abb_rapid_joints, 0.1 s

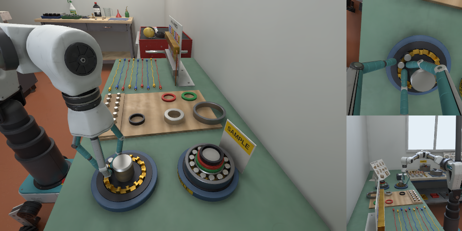R joints 123 65 -119 123 97 -81 65, 508 -316 900, 0 0 -100, 98 -19 0, 20, tips 0 -27 200, 9 6 200, -10 6 200. Torso joints 286. Base. Camera 657 -576 1270, 5 80 -60, 100 -4 3
MoveAbsJ [123.1,65.0,-119.5,123.1,97.2,-80.8,65.2], vmax, fine, tool0;
g_MoveTo 19.8;
Set_thumb [0.0,-26.9,200.0];
Set_index [9.4,5.5,199.6];
Set_middle [-9.6,5.6,199.8];
Set_torso [285.6];
Set_base [0.0,0.0,0.0];

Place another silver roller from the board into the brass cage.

MoveAbsJ [126.1,64.8,-119.0,122.9,100.0,-82.8,64.7], vmax, fine, tool0;
g_MoveTo 19.6;
Set_thumb [0.0,-27.5,199.8];
Set_index [9.3,5.5,199.6];
Set_middle [-10.1,6.0,199.2];
